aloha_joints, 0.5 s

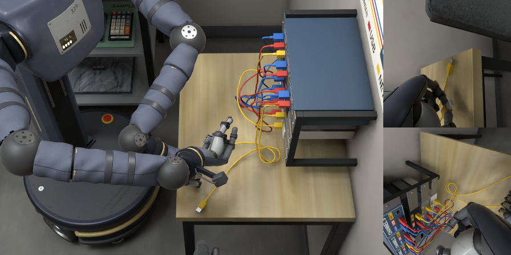R joints 102 30 -115 72 -9 47 -103, 624 1 232, -14 98 12, 26 16 -95, 14, tips 15 26 124, 15 68 125, 6 44 74, -10 40 66, -22 39 60. L joints 76 -8 -97 73 34 -101 62, 549 -65 24, 5 55 -83, -99 14 3, 3, tips 18 -33 106, 19 -59 108, 7 -44 69, -10 -40 61, -21 -40 55. Torso joints 647. Camera 1019 -656 1394, -34 43 -84, 81 58 -3
[1.324, -0.148, -1.684, 1.280, 0.600, -1.757, 1.089, 0.03, 0.018, -0.033, 0.106, 0.019, -0.059, 0.108, 0.007, -0.044, 0.069, -0.010, -0.040, 0.061, -0.021, -0.040, 0.055, 1.776, 0.531, -2.012, 1.264, -0.161, 0.828, -1.793, 0.15, 0.015, 0.026, 0.124, 0.015, 0.068, 0.125, 0.006, 0.044, 0.074, -0.010, 0.040, 0.066, -0.022, 0.039, 0.060, 0.647]

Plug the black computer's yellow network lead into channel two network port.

[1.328, -0.052, -1.655, 1.448, 0.559, -1.722, 0.749, 0.00, 0.018, -0.039, 0.103, 0.020, -0.051, 0.104, 0.007, -0.044, 0.064, -0.010, -0.041, 0.057, -0.021, -0.041, 0.052, 1.776, 0.531, -2.012, 1.264, -0.161, 0.828, -1.793, 0.15, 0.015, 0.026, 0.125, 0.014, 0.068, 0.126, 0.007, 0.044, 0.075, -0.010, 0.040, 0.066, -0.021, 0.039, 0.059, 0.647]
